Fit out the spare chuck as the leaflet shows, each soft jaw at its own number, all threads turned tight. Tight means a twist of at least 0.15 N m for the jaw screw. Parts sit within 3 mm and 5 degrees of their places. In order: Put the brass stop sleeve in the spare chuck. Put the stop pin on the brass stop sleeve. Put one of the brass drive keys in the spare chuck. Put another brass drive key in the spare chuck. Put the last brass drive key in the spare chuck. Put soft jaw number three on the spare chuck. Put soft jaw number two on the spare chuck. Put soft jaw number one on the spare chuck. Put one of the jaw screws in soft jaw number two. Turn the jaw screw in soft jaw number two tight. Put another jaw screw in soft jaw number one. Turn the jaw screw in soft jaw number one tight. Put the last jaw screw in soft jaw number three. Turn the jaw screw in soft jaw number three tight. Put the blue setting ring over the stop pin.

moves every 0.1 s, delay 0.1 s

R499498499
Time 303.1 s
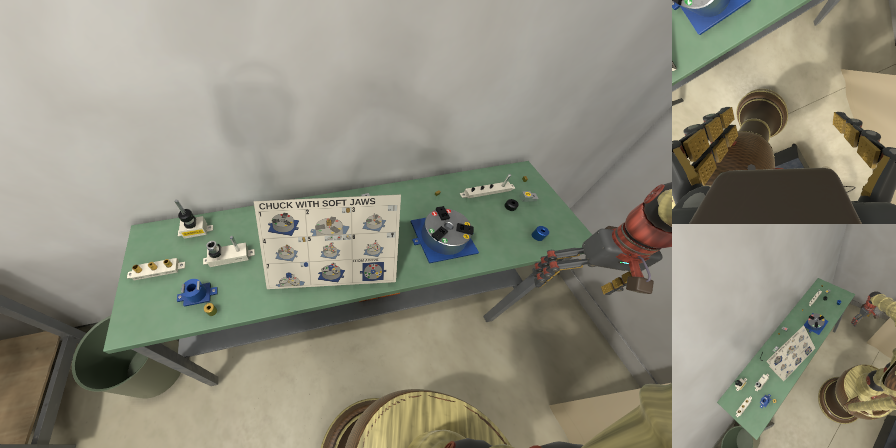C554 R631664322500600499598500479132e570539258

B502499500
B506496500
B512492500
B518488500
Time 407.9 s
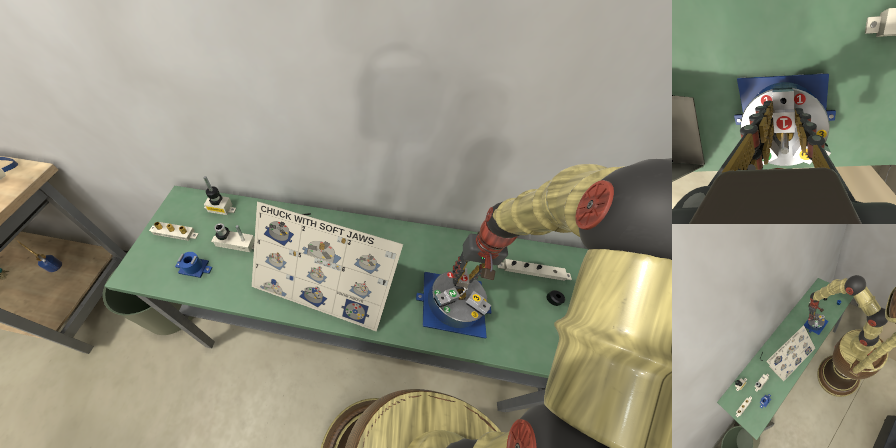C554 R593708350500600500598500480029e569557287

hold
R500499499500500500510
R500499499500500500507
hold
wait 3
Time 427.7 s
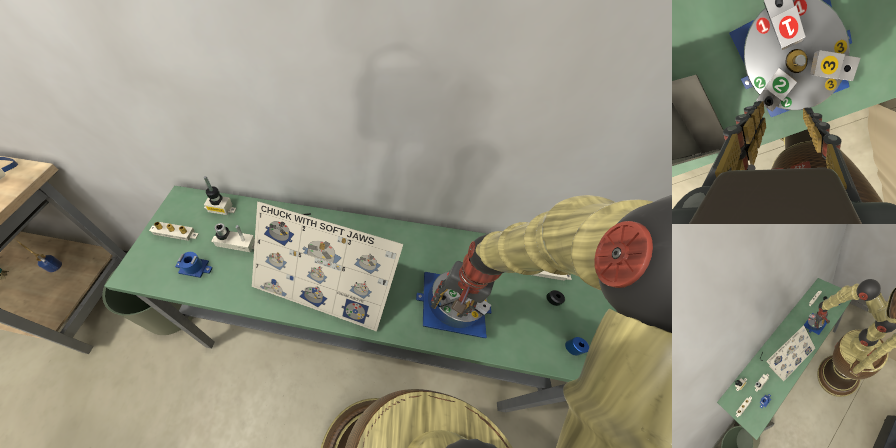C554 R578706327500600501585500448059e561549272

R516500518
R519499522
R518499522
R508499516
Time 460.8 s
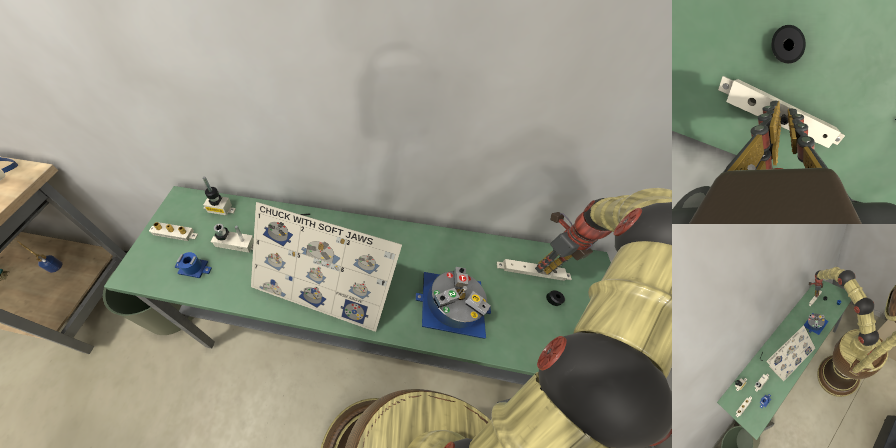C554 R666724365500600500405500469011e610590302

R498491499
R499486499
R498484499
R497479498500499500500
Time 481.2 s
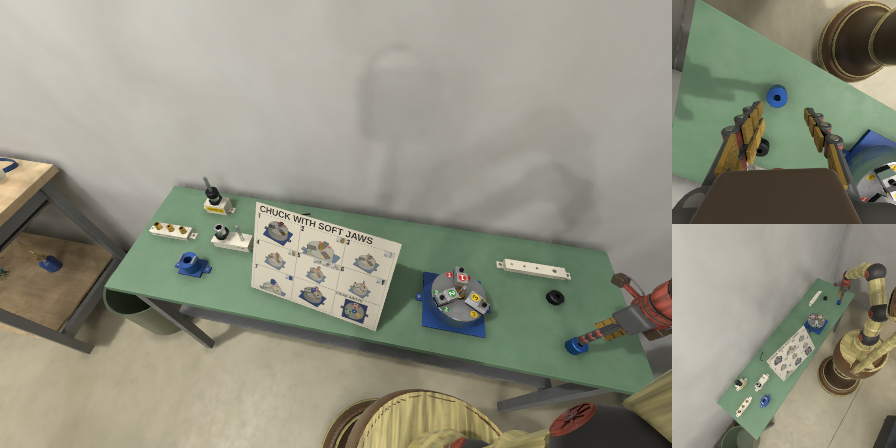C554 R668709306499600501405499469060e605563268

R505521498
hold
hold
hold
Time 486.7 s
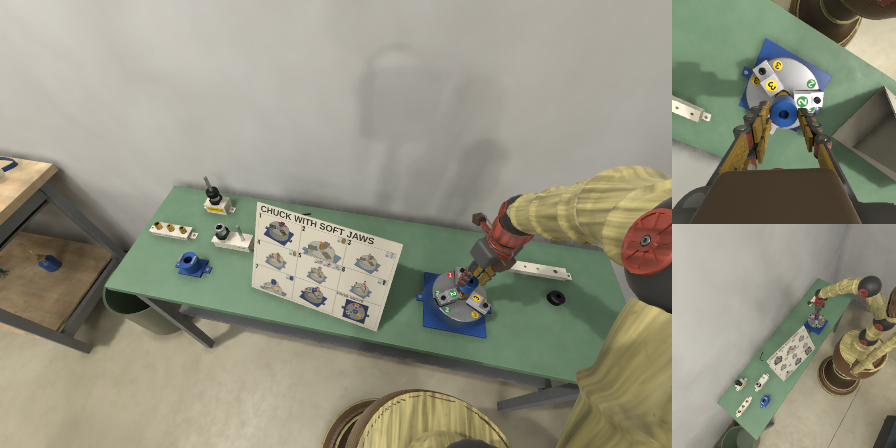C554 R590691339500600500405500468041e563547271

hold
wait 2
R501498498
hold
hold
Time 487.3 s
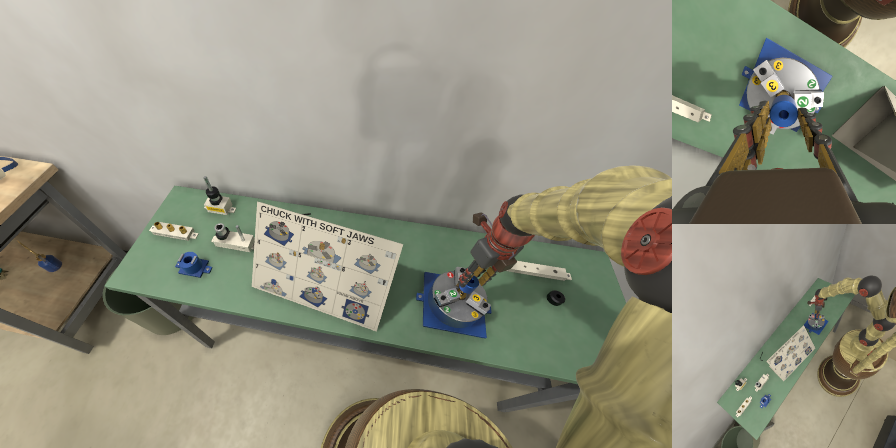C554 R591691339500600500405500468041e563547271

hold
R500500499
R501502499
R502503499
R502502499
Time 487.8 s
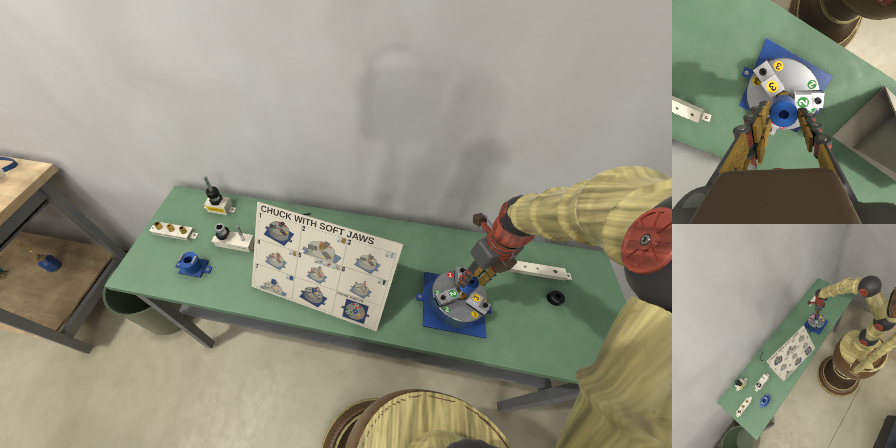C554 R591692339500600500405500468041e564547272

hold
R500500498
R500501498
R500503499
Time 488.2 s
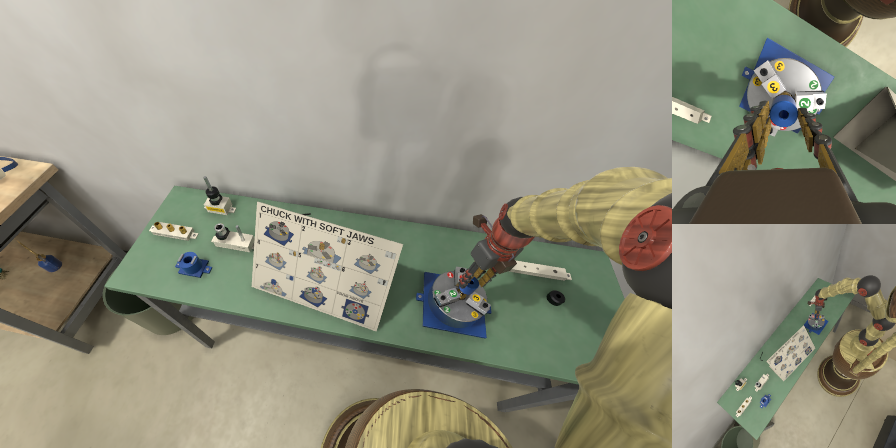C554 R591693339500600500405500468041e564547272

R500504499
R500504499
R500504499
R500503499
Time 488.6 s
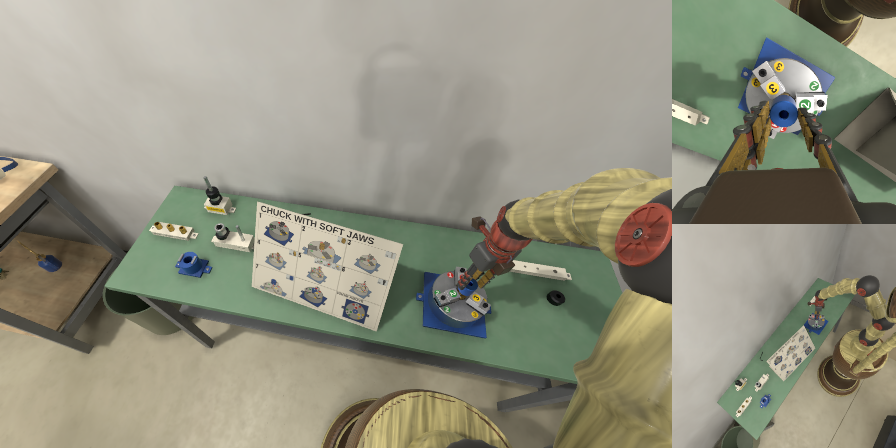C554 R591695339500600500405500468041e564548274

R500504499
R501504499
R501505498
R500498499
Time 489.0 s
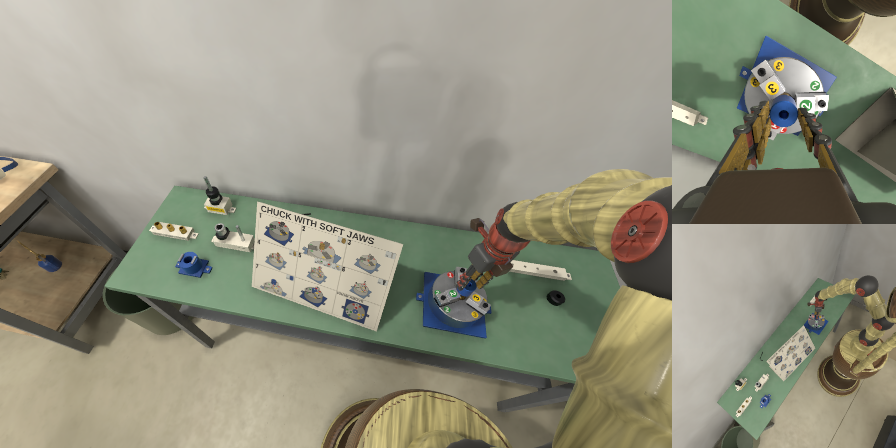C554 R591697340500600500405500468041e565549275

R501498498
R501498499
hold
hold
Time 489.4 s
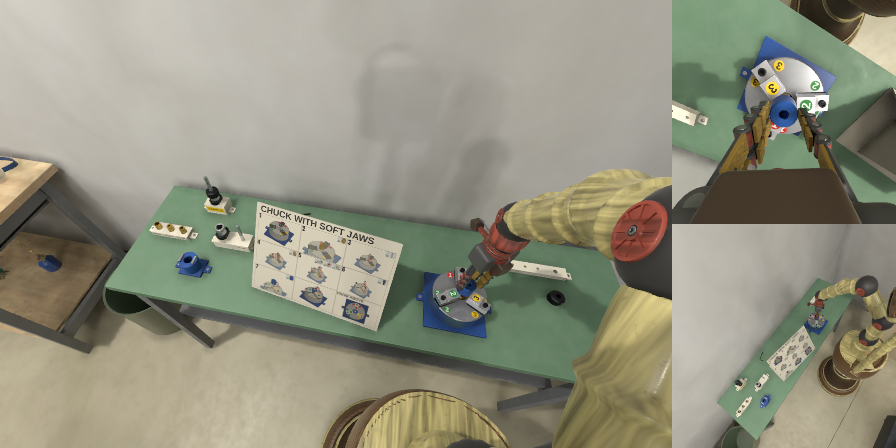C554 R591697340500600500405500468041e565549274

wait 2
R500498498
hold
R500498497
R500499498
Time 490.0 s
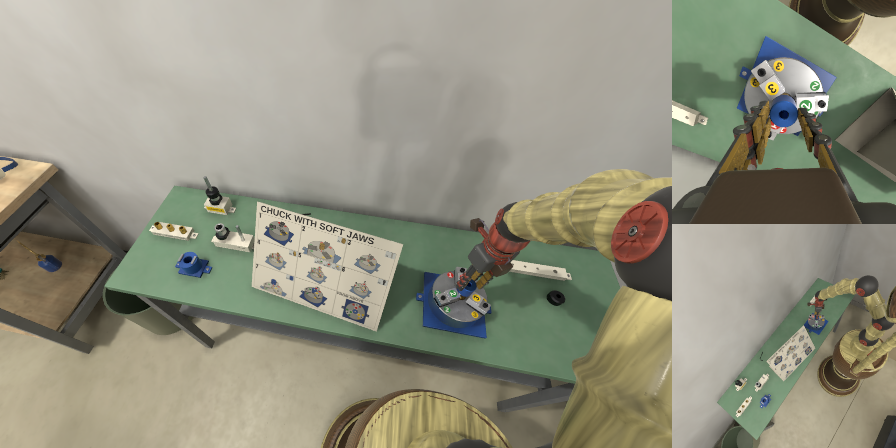C554 R591697339500600500405500468041e565549274

R500500498
hold
R500502498
R501504498
R501506498
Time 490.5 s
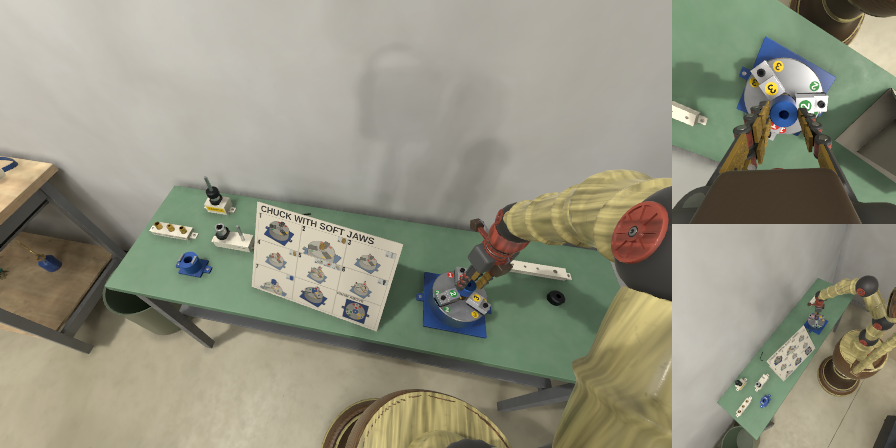C554 R591697339500600500405501468041e565549275

R500508498
R500509497
R501509497
R501506498
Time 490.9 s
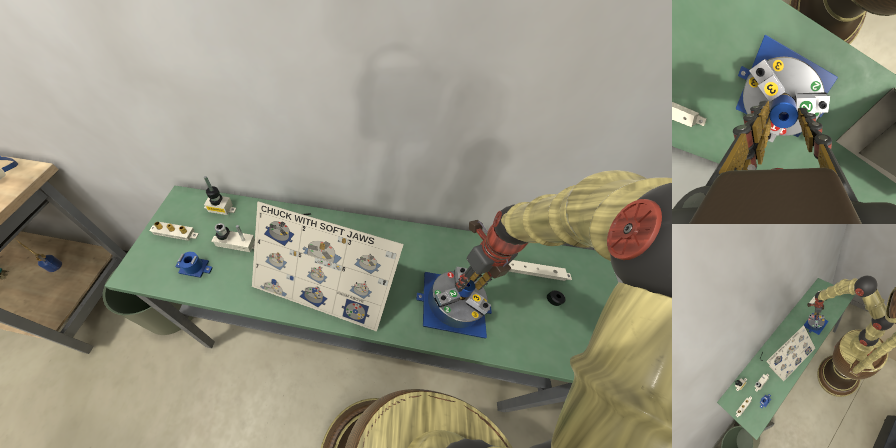C554 R591699339501600500405501468041e566550276

R500505498
R500504498
R500504498
R500505499
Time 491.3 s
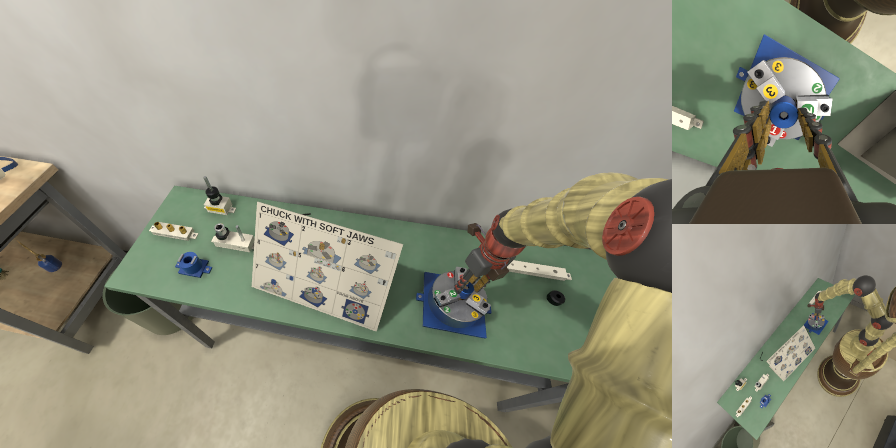C554 R591702339500600500405500468041e566551277

R500505499
R500502499
hold
hold
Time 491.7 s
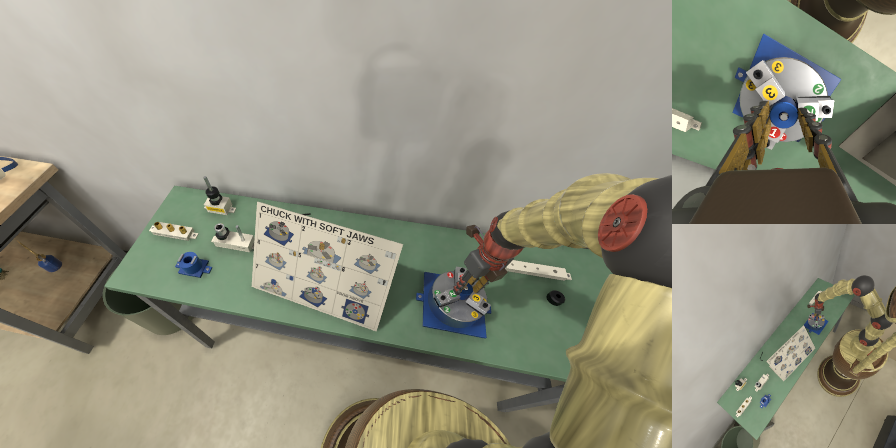C554 R591704339500600500405500468041e566552279

R500500499500500500525
hold
hold
hold
hold
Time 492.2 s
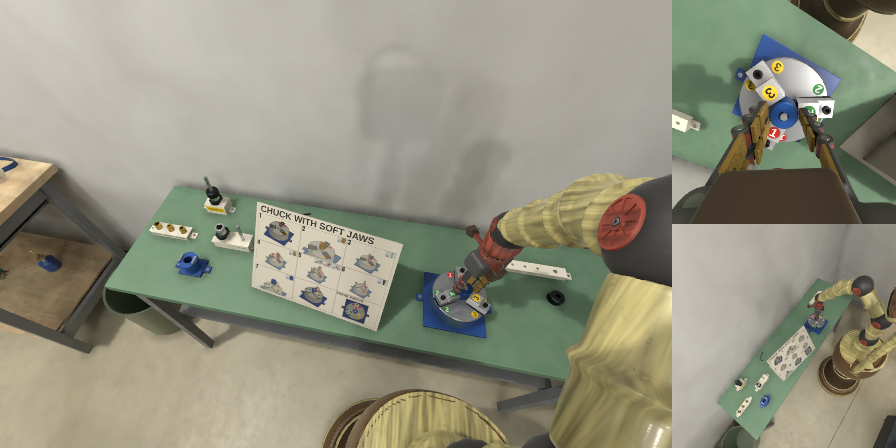C554 R591704339500600500405500468052e566552279

hold
hold
hold
R500495498
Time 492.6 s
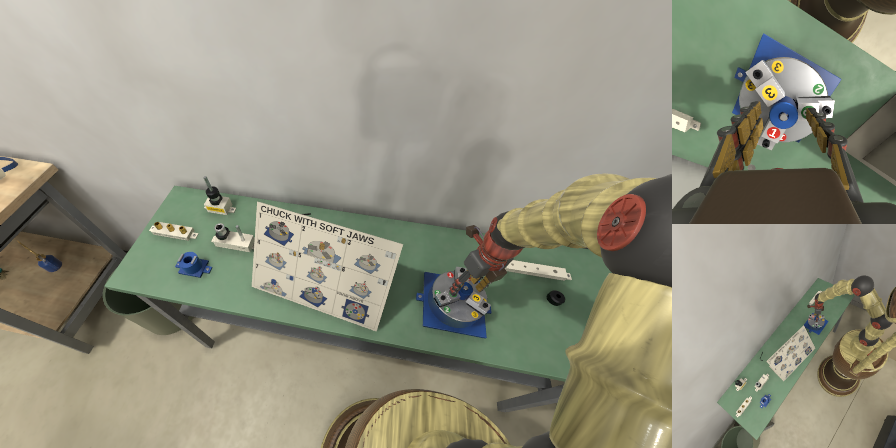C554 R591704339500600500405500468066e567552279

R500486498
R500474498
R499463497
R498458493
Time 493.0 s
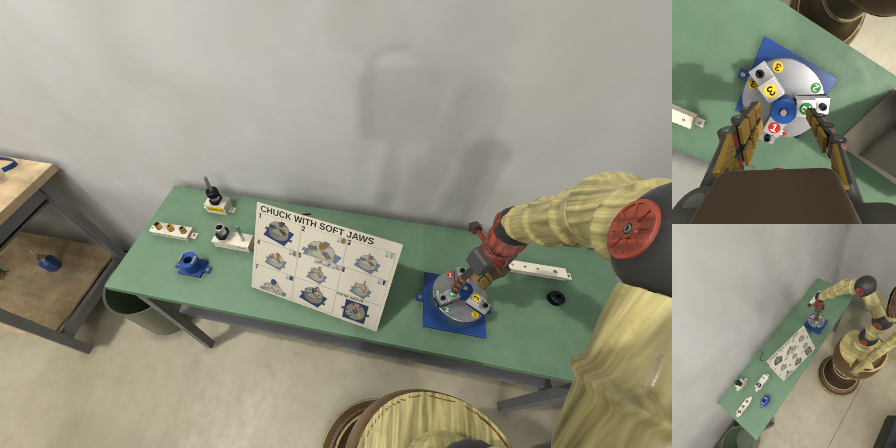C554 R591696339501600500405501468066e564548273

R496457489
R496462488
R497471491
R498482494
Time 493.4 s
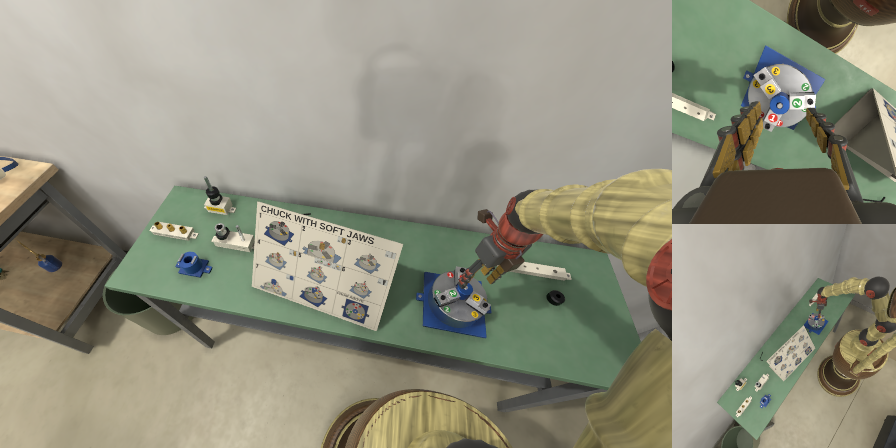C554 R589681336501600500405501468066e560542262

R499491497
hold
hold
hold
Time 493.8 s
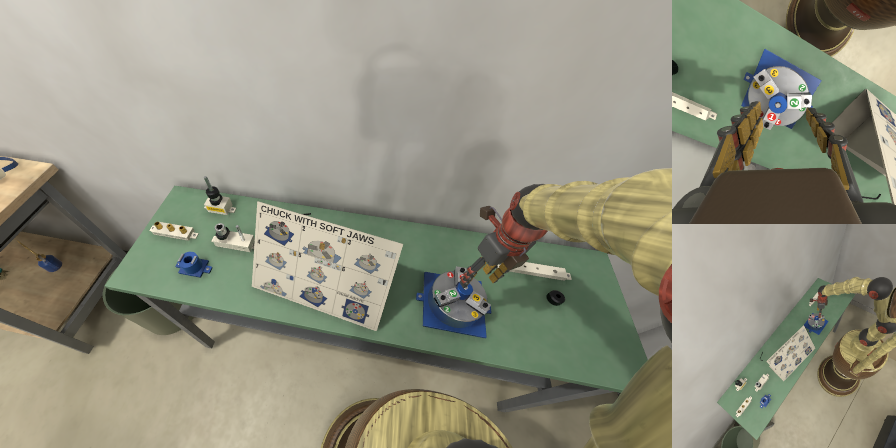C554 R589679335500600500405500468066e559542260

hold
hold
hold
R501499499
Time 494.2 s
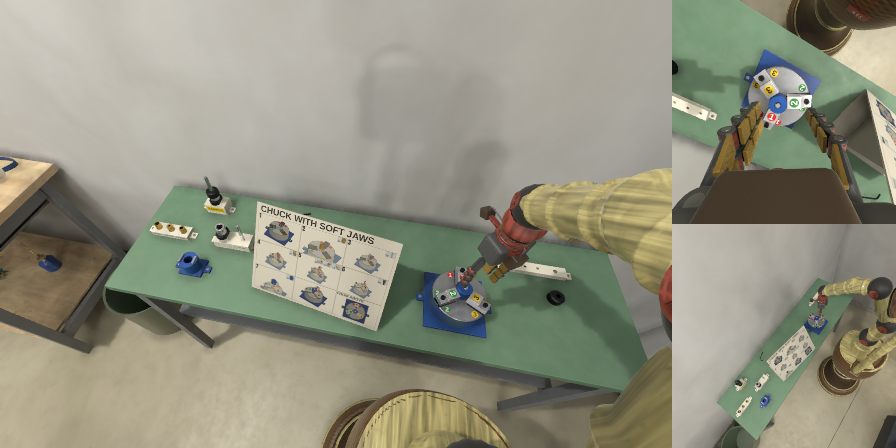C554 R589679335500600500405500468066e559542260

hold
hold
hold
hold
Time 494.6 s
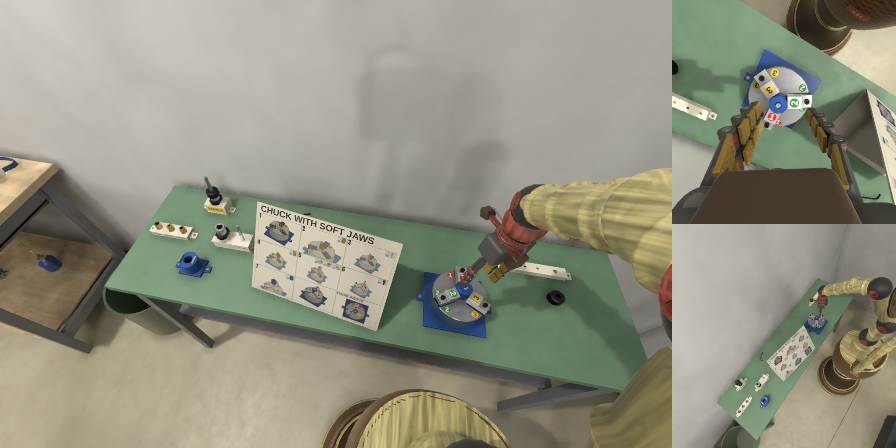C554 R589679335500600500405500468066e559542260

done
